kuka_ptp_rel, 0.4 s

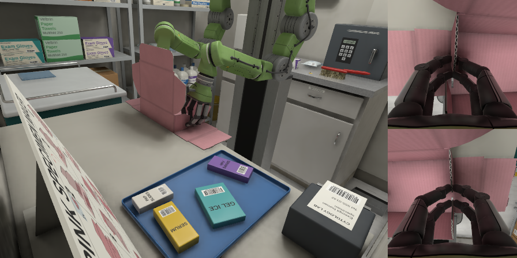R joints -12 -20 44 87 138 124 -123, 466 -113 933, 20 6 -98, 4 -100 -5, 0, tips 18 -7 147, 18 7 147, -18 8 147, -18 -7 147. L joints -12 -20 34 94 145 110 -111, 465 113 902, 29 -7 -95, 3 -100 9, 0, tips 18 6 146, 18 -7 146, -18 -5 145, -18 5 146. Torso joints 809. Base. Camera 968 709 1279, -59 -67 -46, -77 64 5

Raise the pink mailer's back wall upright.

R: PTP_REL {A1 -0.36, A2 -0.57, A3 -2.39, A4 1.78, A5 2.35, A6 -4.97, A7 3.05}
R: SET_thumb({thumb_x 0.0, thumb_y 8.2, thumb_z -4.4})
R: SET_index({index_x 0.0, index_y -10.0, index_z -6.6})
R: SET_middle({middle_x 0.0, middle_y -10.1, middle_z -6.7})
R: SET_ring({ring_x 0.0, ring_y 9.6, ring_z -6.7})
L: PTP_REL {A1 0.00, A2 0.06, A3 -0.01, A4 -0.07, A5 0.00, A6 0.01, A7 -0.01}
L: SET_thumb({thumb_x 0.0, thumb_y 17.8, thumb_z 8.7})
L: SET_index({index_x -1.0, index_y -23.2, index_z 12.1})
L: SET_middle({middle_x 0.0, middle_y -21.6, middle_z 11.5})
L: SET_ring({ring_x 0.0, ring_y 22.7, ring_z 12.1})
